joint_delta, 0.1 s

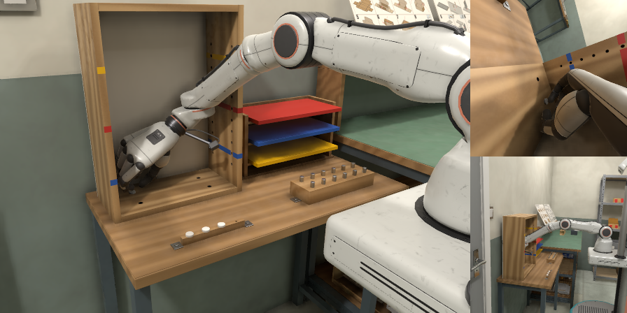R joints -8 76 47 -100 -72 51, 803 284 23, 40 30 -87, -43 90 10, 9, tips 25 44 155, 25 88 157, 9 61 105, -14 57 94, -31 56 84. Torso joints 515. Base. Camera -181 561 480, 80 -49 -35, -52 -85 0

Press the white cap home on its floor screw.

R499501500497504495501t500499500i499501502m500500500r500500500l500500500 B500500500
